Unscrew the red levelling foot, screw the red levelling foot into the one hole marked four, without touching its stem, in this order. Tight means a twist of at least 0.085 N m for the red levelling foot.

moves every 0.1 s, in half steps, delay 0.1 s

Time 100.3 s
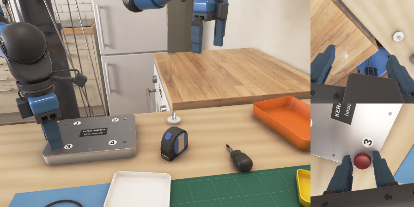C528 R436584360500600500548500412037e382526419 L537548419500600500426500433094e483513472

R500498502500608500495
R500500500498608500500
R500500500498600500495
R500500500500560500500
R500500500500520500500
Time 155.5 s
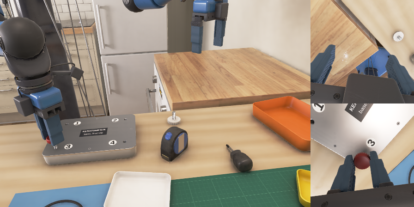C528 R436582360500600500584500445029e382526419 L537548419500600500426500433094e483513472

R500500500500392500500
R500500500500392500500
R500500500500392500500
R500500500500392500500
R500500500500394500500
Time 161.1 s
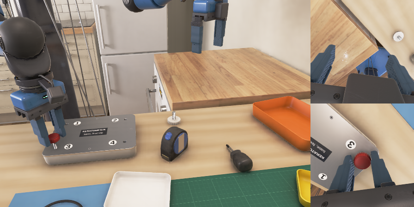C528 R436582360500600500444500417032e382526419 L537548419500600500426500433094e483513472

R500500500500500500495
hold
R500500500500500500495
hold
R500500500500500500504
hold
R500500500500492500500
R500500500500452500500
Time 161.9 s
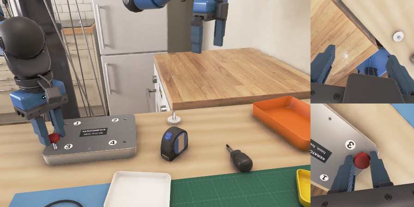C528 R436582360500600500442500418029e382526419 L537548419500600500426500433094e483513472

R500500500500412500500
R500500500500396500500
R500500500500394500500
R500500500500392500500
R500498500500392500500
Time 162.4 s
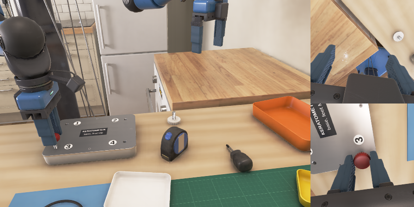C528 R436582360500600500516500401029e382526419 L537548419500600500426500433094e483513472

R500498500500392500500
R500498500500392500500
R500498500500392500500
R500498500500392500500
R500498500500392500500
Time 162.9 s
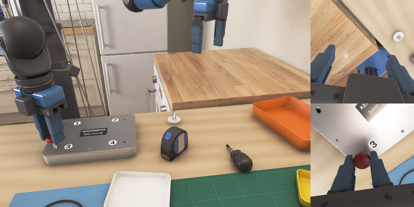C528 R436582360500600500593500464029e382526419 L537548419500600500426500433094e483513472

R500498500500392500500
R500498500500392500500
R500498500500392500500
R498498500500392500500
R498498500500392500500
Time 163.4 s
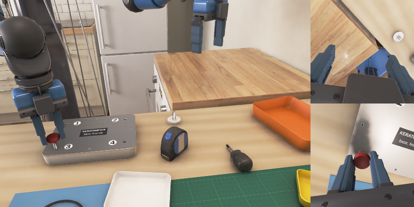C528 R436582360500600500578500563029e382526419 L537548419500600500426500433094e483513472

R500500502500392500500
R500500500500392500500
R500498500500392500500
R500498500500392500500
R500498500500394500500
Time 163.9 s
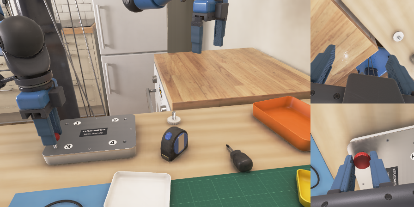C528 R436581360500600500484500599029e382526419 L537548419500600500426500433094e483513472

R498500500500394500500
R498500500500392500500
R500498500498392500500
R500498500498392500500
R500498500500392500500
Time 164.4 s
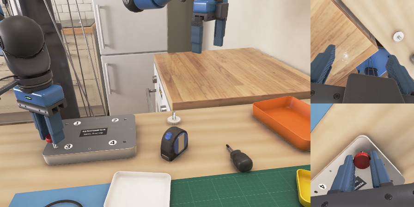C528 R436581360500600500407500537029e382526419 L537548419500600500426500433094e483513472

R500498500500392500500
R500496500500400500500
R500496502500440500500
R500498502500480500500
hold
